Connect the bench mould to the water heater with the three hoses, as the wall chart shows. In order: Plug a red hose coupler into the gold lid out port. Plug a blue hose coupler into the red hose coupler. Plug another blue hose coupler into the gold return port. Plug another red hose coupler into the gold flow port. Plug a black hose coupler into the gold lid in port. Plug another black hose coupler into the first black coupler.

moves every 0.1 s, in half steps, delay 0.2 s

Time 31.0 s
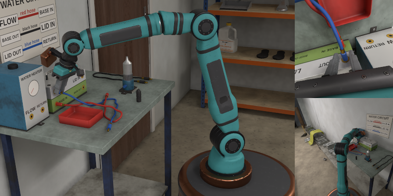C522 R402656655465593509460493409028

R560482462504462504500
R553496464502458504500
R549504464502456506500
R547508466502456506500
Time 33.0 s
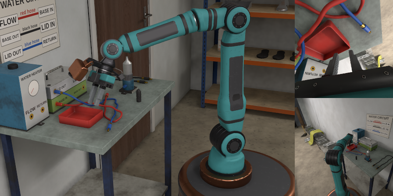C522 R442660625467586462574498433028

R541512468494456504500
R541514468494456504500
R541514468494456504500
R541516468494456502500
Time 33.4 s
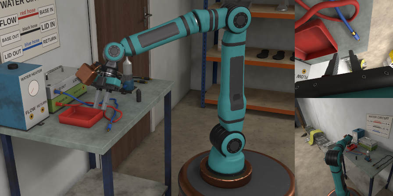C522 R450662618477584451591500458028

R537518471494456502500
R535522479494458502500
R525516487496470502500
R514508495496484500500
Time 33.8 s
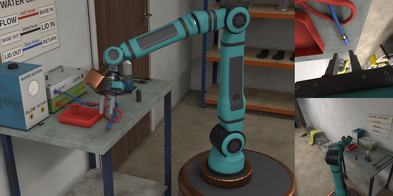C522 R456666613490582444599501484028

hold
hold
hold
hold
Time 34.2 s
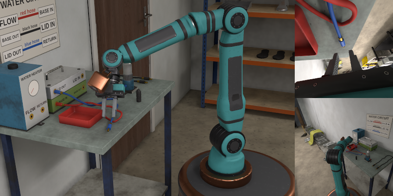C522 R458667612494581442600500491028

hold
hold
hold
R502498500
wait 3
R502522500486498501500
R500546498474498503500
R500558500476498501500
R500546500
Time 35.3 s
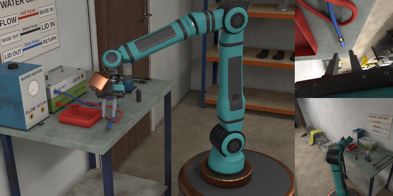C522 R458670611494579438600500491028

R502526500
R502514500
hold
hold
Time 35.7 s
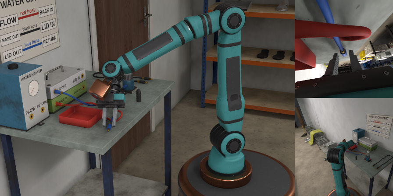C522 R458677611495573432600500492028

hold
R502496502500500502472
hold
hold
hold
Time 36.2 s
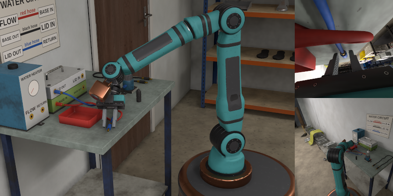C522 R458678611494573432600500492018

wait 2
R496466498498516496500
R486438495496530494500
R472420491494542492500
R457428484494544492500
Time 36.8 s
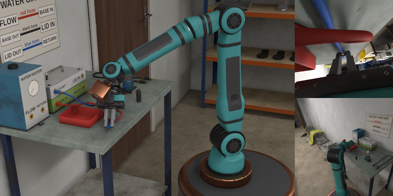C522 R457676611492573432599499487014

R441440480494544492500
R429448475494544494500
R421456473492544494500
R415464471492544494500
